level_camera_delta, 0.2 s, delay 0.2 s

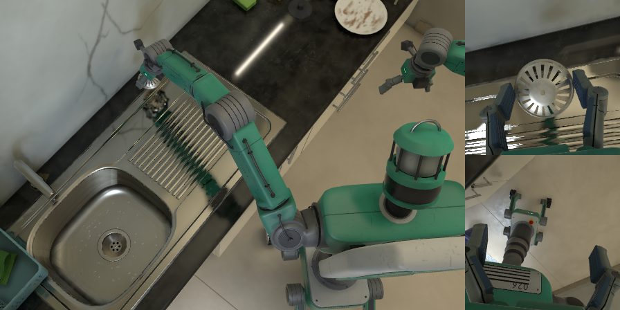R 554 1233 712, 0 100 0, 100 0 8, 116. L -226 1409 848, -27 94 22, 61 -1 79, 75. Base. Camera 2353, 4 93 37, 100 -4 0

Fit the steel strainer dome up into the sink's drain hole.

R500500500500500500500 L477496400499472500494 B500500500
